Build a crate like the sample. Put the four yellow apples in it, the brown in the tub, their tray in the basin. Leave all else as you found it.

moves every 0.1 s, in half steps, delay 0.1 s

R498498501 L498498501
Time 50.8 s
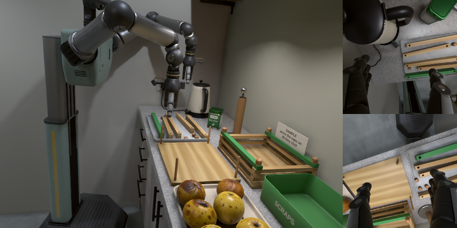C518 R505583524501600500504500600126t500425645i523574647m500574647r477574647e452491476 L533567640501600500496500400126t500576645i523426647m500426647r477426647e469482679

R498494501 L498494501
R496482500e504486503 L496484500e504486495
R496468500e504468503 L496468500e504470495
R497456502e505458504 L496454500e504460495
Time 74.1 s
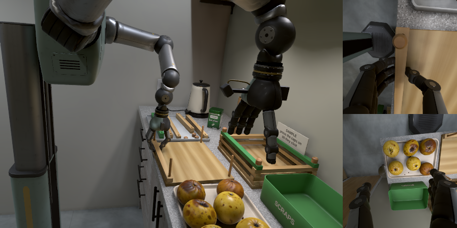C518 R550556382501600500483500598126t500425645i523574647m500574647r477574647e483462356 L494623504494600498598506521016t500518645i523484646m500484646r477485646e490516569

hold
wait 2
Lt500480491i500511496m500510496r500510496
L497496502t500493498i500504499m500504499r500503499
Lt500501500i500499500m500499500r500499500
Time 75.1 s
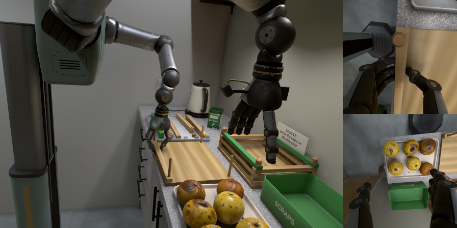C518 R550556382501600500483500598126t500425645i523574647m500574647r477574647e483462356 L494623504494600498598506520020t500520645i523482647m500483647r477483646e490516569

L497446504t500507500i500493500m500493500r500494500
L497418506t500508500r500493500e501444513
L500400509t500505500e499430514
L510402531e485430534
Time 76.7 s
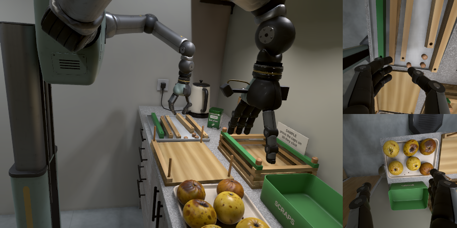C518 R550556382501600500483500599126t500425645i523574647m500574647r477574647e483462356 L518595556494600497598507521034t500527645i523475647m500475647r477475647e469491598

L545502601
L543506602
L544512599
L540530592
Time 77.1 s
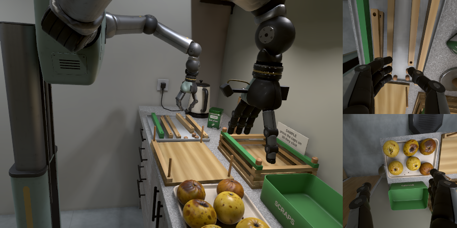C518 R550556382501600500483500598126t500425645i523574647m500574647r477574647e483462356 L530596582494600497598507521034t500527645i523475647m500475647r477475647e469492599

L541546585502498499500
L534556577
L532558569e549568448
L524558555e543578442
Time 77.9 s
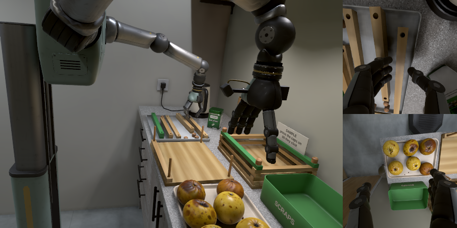C518 R550556382501600500483500598126t500425645i523574647m500574647r477574647e482462356 L543616610493600498597507521034t500527645i523475647m500475647r477475647e484514581

hold
hold
hold
hold
hold
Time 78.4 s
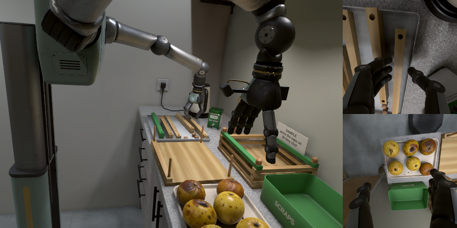C518 R550556382501600500483500598126t500425645i523574647m500574647r477574647e482462356 L544617611494600498597507522034t500527645i523475647m500475647r477475647e485516579

L491496496
hold
hold
hold
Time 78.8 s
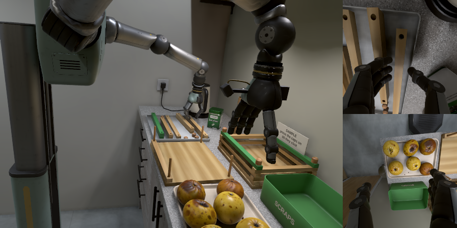C518 R550556382501600500483500598126t500425645i523574647m500574647r477574647e482462356 L543617610494600499597507522034t500527645i523475647m500475647r477475647e484515580

hold
hold
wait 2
L492508498t500496500i500504500m500504500r500504500
L489518497t500494500i500506500m500505500r500505500
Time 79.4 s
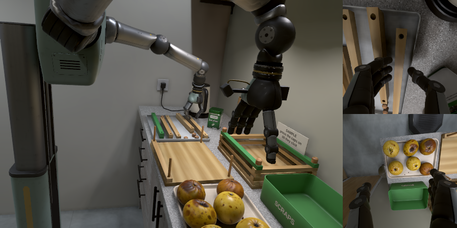C518 R550556382501600500483500598126t500425645i523574647m500574647r477574647e482462356 L543617610494600498597507522034t500527645i523475647m500475647r477475647e484515580

L490520499m500505500r500505500
L493516499t500494500i500506500m500506500r500505500
L495510498t500494500i500506500m500505500r500505500
Lt500494500i500506500m500506500r500505500
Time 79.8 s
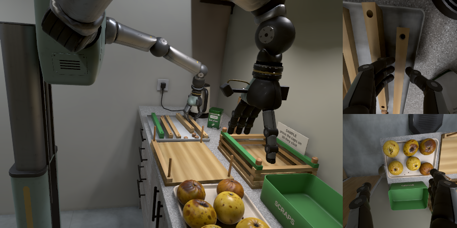C518 R550556382501600500483500598126t500425645i523574647m500574647r477574647e482462356 L543622610493600498597507522022t500521645i523481647m500481647r477481647e485518579

Lt500499500i500503500m500506500r500505500
Lt500494498i500504499m500503499r500502499
Lt500484493i500508496m500508496r500507497
Lt500474487i500513494m500512494r500511495
Lt500473486i500514494m500513494r500513495
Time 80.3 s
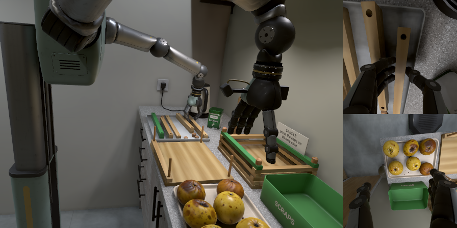C518 R550556382501600500483500598126t500425645i523574647m500574647r477574647e482462356 L543622610494600498597507522018t500519645i523484647m500484647r477484647e485519579

L495494498m500513495
L495480496
L494458494m500514495
L495430491
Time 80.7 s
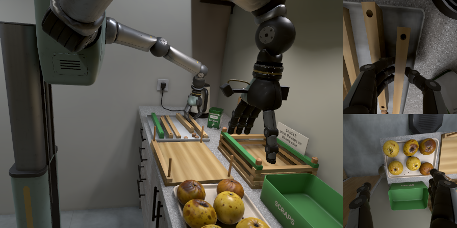C518 R550556382501600500483500598126t500425645i523574647m500574647r477574647e482462356 L543621610493600499597507522016t500518644i523484646m500484646r477484646e484518580

L496408484
L497406465
L497416445500500500500
L500440422
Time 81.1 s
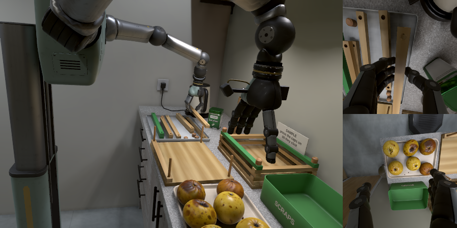C518 R550556382501600500483500598126t500425645i523574647m500574647r477574647e482462356 L543604606494600499597506522016t500518644i523484646m500484646r477484646e480503588

L502464405
L502486398
L502494393498498501500
L502500393
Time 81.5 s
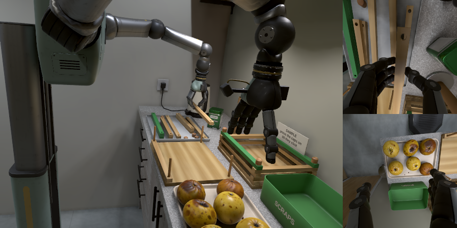C518 R550556382501600500483500599126t500425645i523574647m500574647r477574647e483462356 L544595587494600499597506522016t500518644i523484646m500484646r477484646e479497590

L502500393497500499500
L501498396e528490464
L502498398e532488455
L502498393e533498449
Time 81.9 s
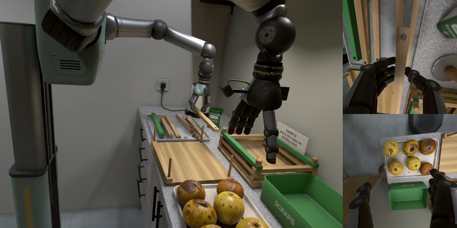C518 R550556382501600500483500599126t500425645i523574647m500574647r477574647e483462356 L545595564494600498597506522016t500518644i523484646m500484646r477484646e483496584

L501500396e532508447
L504498397497500499500e532508446
L502502401
L501504403
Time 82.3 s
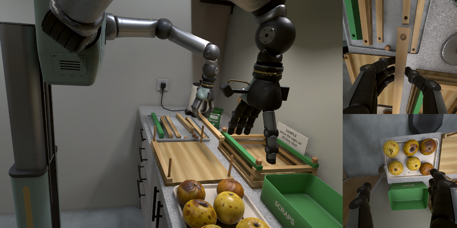C518 R550556382501600500483500598126t500425645i523574647m500574647r477574647e482462356 L546595541494600498597506522016t500518644i523484646m500484646r477484646e489496574

L501506412
L501510428497500499500
L500514447
L498512467
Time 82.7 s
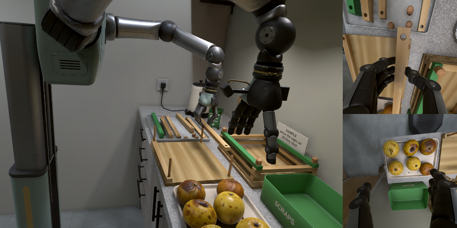C518 R550556382501600500483500599126t500425645i523574647m500574647r477574647e483462356 L547597521494600497597506522016t500518644i523484646m500484646r477484646e495499563

L498506485
L498502497
hold
hold
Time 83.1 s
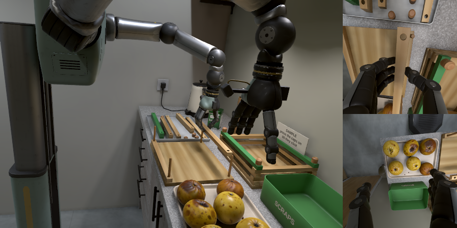C518 R550556382501600500483500598126t500425645i523574647m500574647r477574647e483462356 L548599516494600497597506522016t500518644i523484646m500484646r477484646e496501559

hold
Lt500475488r500514495
hold
L497498504
L498498505
hold
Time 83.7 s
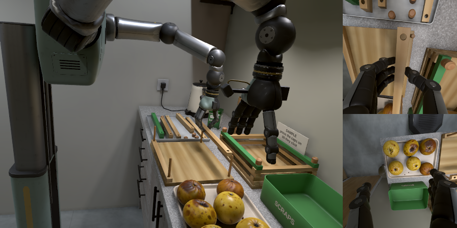C518 R550556382501600500483500599126t500425645i523574647m500574647r477574647e483462356 L548599516494600497597506522016t500518644i523484646m500484646r477484646e496501559

L498498501500500500500
hold
hold
hold
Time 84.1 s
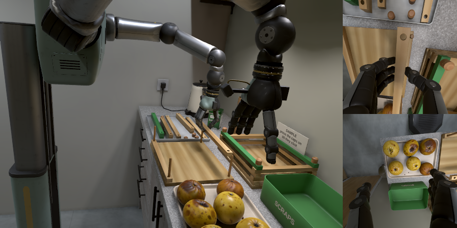C518 R550556382501600500483500598126t500425645i523574647m500574647r477574647e483462356 L548599516494600497597506522016t500518644i523484646m500484646r477484646e496501559

hold
hold
L505498504500498500500
L513496507
L516498507
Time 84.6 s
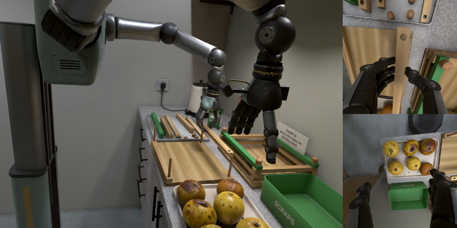C518 R550556382501600500483500598126t500425645i523574647m500574647r477574647e483462356 L549599517494600497597506523016t500518644i523484646m500484646r477484646e496501558

L514498508499498498500
L507500505
L502502503
L497506502
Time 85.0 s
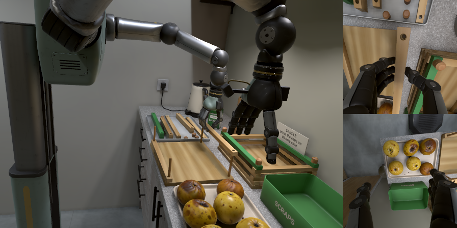C518 R550556382501600500483500598126t500425645i523574647m500574647r477574647e483462356 L552599518494600497597506524016t500518644i523484646m500484646r477484646e497501556

L497506502
L497508502
L497508502
hold
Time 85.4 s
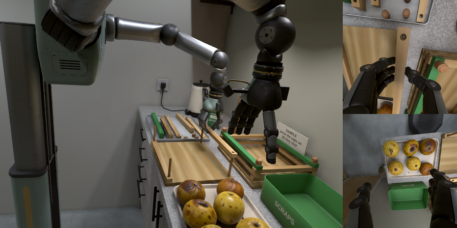C518 R550556382501600500483500598126t500425645i523574647m500574647r477574647e483462356 L552601518494600497597506524016t500518644i523484646m500484646r477484646e497502556

L497500504
hold
L497498502
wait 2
L497502502498500501500
L498506501r500515494
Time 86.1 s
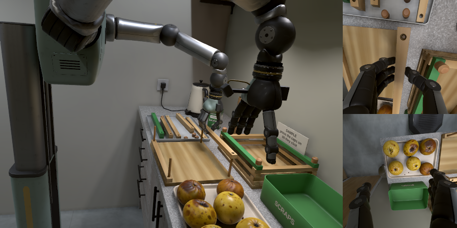C518 R550556382501600500483500598126t500425645i523574647m500574647r477574647e483462356 L552602518495600497597506524016t500518644i523484646m500484646r477484646e497503556

L497516502
L496526500
L496538500
L498544501
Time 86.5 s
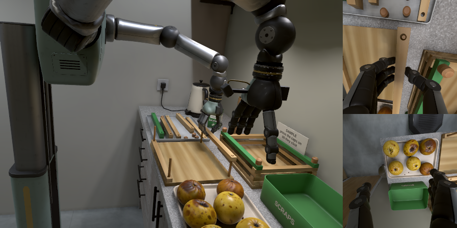C518 R550556382501600500483500598126t500425645i523574647m500574647r477574647e483462356 L552606518494600496597507524016t500518644i523484646m500484646r477484646e497505554

L497548502
L497546502
L497542502
L496538500
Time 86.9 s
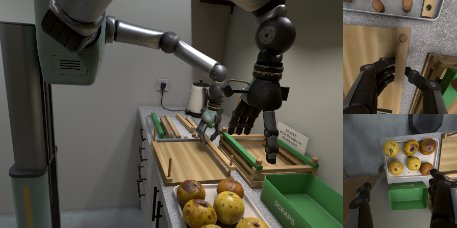C518 R550556382501600500483500598126t500425645i523574647m500574647r477574647e483462356 L552615518494600496597507524016t500518644i523484646m500484646r477484646e497512551

L496528500
L497520502
hold
hold
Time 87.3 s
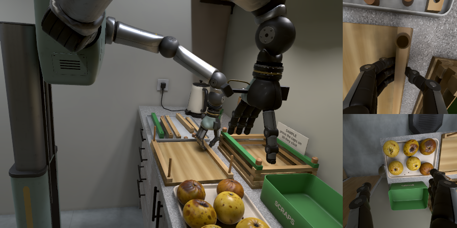C518 R550556382501600500483500598126t500425645i523574647m500574647r477574647e483462356 L552623518494600496597507524016t500518644i523484646m500484646r477484646e497516549

hold
Lt500481492i500510496m500511496r500511495
Lt500493498i500504499m500504499r500504499
Lt500501500i500499500m500499500r500499500
hold
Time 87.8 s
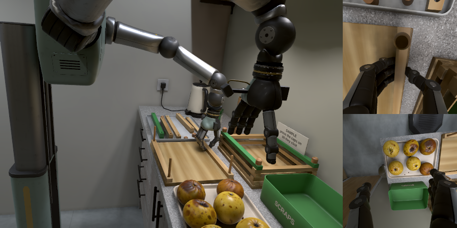C518 R550556382501600500483500599126t500425645i523574647m500574647r477574647e482462356 L552623518494600496597507524017t500518645i523484646m500484646r477483646e497516549

Li500499500m500499500r500499500
L497492502t500500499i500499500m500499500r500499500
L497472502t500502500i500497500m500497500r500497500
L497448502t500507500i500492500m500493500r500493500
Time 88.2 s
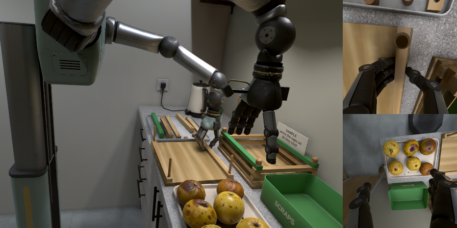C518 R550556382501600500483500598126t500425645i523574647m500574647r477574647e483462356 L552622518494600496597507524021t500520645i523482647m500482647r477481647e497516549

L495422503t500508500i500493500
L492404507t500505500i500495500
L483402523e494434538
L470412540501502502500e487434551
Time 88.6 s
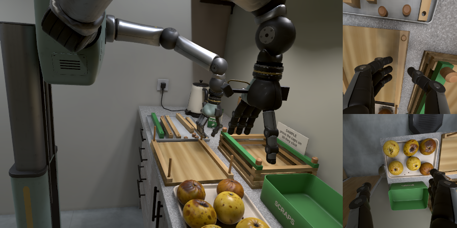C518 R550556382501600500483500598126t500425645i523574647m500574647r477574647e483462356 L552605518495600496597506524033t500526645i523475647m500475647r477475647e497507555

L454442565e474444565
L442472581e463460581
L437492588500502500500
L437498588
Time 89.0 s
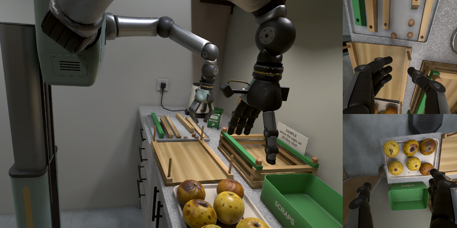C518 R550556382501600501483500598126t500425645i523574647m500574647r477574647e482463356 L542594533494600497597506523034t500526645i523475647m500475647r477475647e491494571

L435502589501502502500
L437502588
L438502585501502502500
L436504586
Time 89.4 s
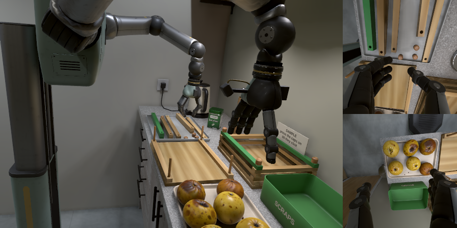C518 R550556382501600500483500598126t500425645i523574647m500574647r477574647e482463356 L529595552494600497597506522034t500526645i523475647m500475647r477475647e478493589

L440508586500502500500
L439516587500502500500
L444532580
L447548573
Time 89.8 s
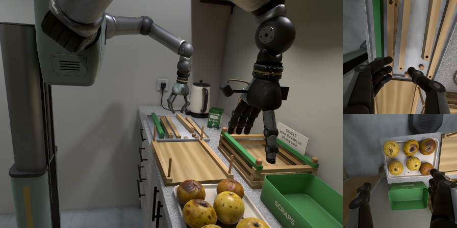C518 R550556382501600500483500598126t500425645i523574647m500574647r477574647e482463356 L517597568494600498598506520034t500526645i523475647m500475647r477475647e463494603

L452556566503502501500
L459558557
L467554544
L475548533
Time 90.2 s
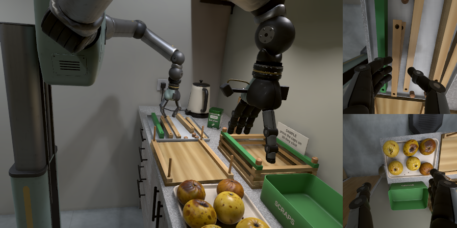C518 R550556382501600500483500599126t500425645i523574647m500574647r477574647e483463356 L506610585493600499598507519034t500526645i523475647m500475647r477475647e454499609

L483534519
L490520510
L495508503
hold
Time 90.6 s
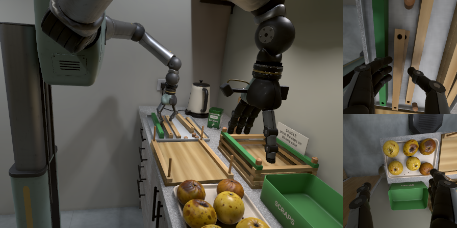C518 R550556382501600500483500598126t500425645i523574647m500574647r477574647e483463356 L503617589493600499598507519034t500526645i523475647m500475647r477475647e451503611

hold
hold
L498498501
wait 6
L499498498
hold
hold
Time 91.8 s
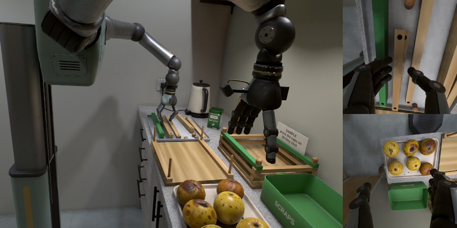C518 R550556382501600500483500598126t500425645i523574647m500574647r477574647e483463356 L503617589493600499598507519034t500526645i523475647m500475647r477475647e451503611

hold
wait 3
L496512497499502498500
L496524497499504498500
L497524499
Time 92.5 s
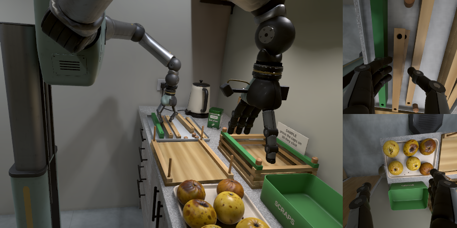C518 R550556382501600500483500598126t500425645i523574647m500574647r477574647e483463356 L503618588494600499598507519034t500526645i523475647m500475647r477475647e451504611

L498516501
L500508500
Le503512498
L499498498500502500500
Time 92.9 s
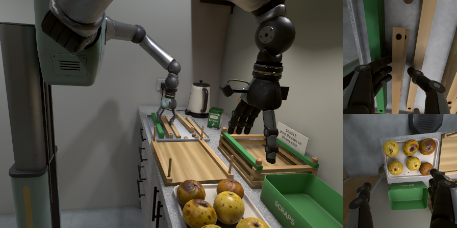C518 R550556382501600500483500598126t500425645i523574647m500574647r477574647e483463356 L503622588494600499598506517033t500526645i523475647m500475647r477475647e452505610

Lt500501500
hold
hold
L498498501502498499500t500497500i500504500m500504500r500504500
L499498503t500496500i500505500m500506500r500505500
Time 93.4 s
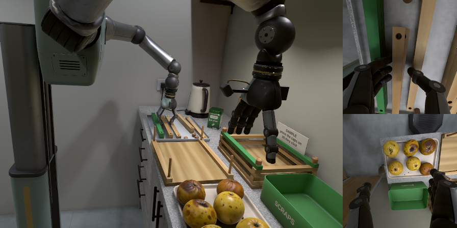C518 R550556382501600500483500598126t500425645i523574647m500574647r477574647e483463356 L503622588494600499598507517034t500526645i523475647m500475647r477475647e452507610

Li500505500r500505500
L498498501t500496501i500505500m500506500r500505500
Lt500496501i500505500m500506500r500505500
Lt500496500i500505500m500506500r500505500
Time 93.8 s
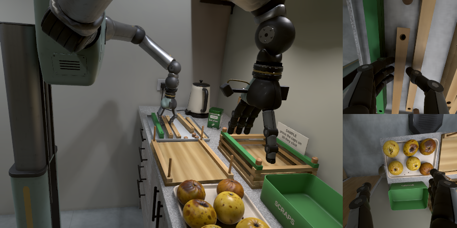C518 R550556382501600500483500598126t500425645i523574647m500574647r477574647e483463356 L504622589494600499598506518025t500523645i523480647m500480647r477480647e452506610

Lt500494500i500505500m500506500r500505500
Lt500499500i500505500m500501500r500506500
Lt500498499i500501499m500502499r500501499
Lt500489496i500505498m500507497r500505498
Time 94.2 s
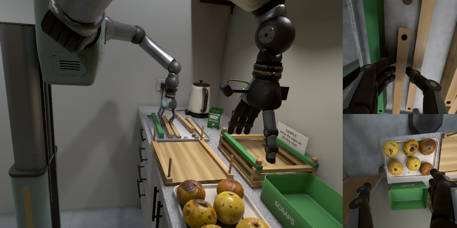C518 R550556382501600500483500598126t500425645i523574647m500574647r477574647e483463356 L504622589494600499598506518019t500521646i523485647m500484648r477484647e452506610

L497496499t500478491i500509496m500512496r500509496
L498480497t500472486i500513495m500515494r500514495
L500458496i500513495
L500430491t500474487i500514495m500516494r500514494
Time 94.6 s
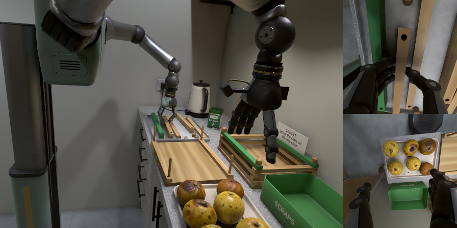C518 R550556382501600500483500598126t500425645i523574647m500574647r477574647e483463356 L503621588494600499598506518017t500519645i523485646m500485647r477484647e451506610

L498410485501498502500
L501406469501486502500r500515494
L505412451498472501500
L509438431498466501500
